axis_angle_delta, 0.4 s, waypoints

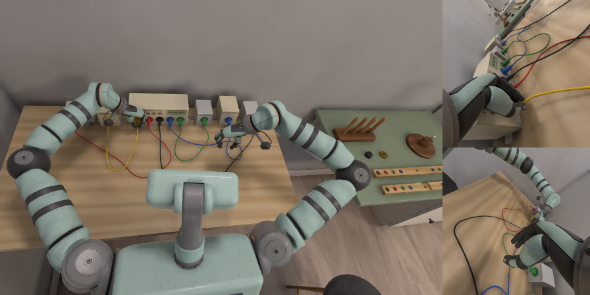R 487 -163 962, 0 0 -100, 24 97 0, 26, tips 13 20 104, 18 59 105, 4 59 105. L 668 141 846, 0 0 -100, -24 97 0, 4, tips 13 -31 104, 18 -43 105, 4 -51 106. Base. Camera 33 60 1653, 53 -24 -81, -15 -97 19

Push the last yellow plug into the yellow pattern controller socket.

right position: 0.0 0.0 0.0; rotation: -0.94 0.34 0.08 0.1; gripper: 2.7; thumb: 0.0 -0.1 0.0; index: 0.0 0.1 0.0; middle: 0.0 0.1 0.0
left position: 1.1 0.0 0.0; rotation: 0.21 -0.64 0.74 0.1; gripper: 0.0; thumb: 0.2 -1.8 -0.8; index: -0.1 1.2 -0.5; middle: 0.0 1.0 -0.4
base: 0.1 0.0 0.0
